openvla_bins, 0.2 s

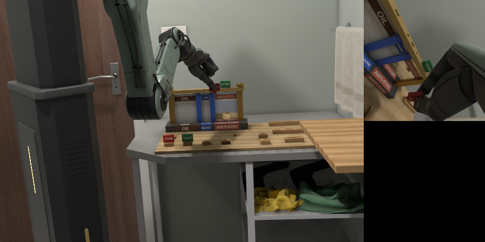R 117 -135 1585, 64 74 21, 15 -38 91, 0, tips 18 39 149, 23 60 150, 8 54 76, -13 52 68. Base. Camera 444, -7 -97 -23

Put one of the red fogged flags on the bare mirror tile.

120 102 155 129 129 128 0 128 128 128 127 129 128 128 128 128 128 128 128 128 128 128
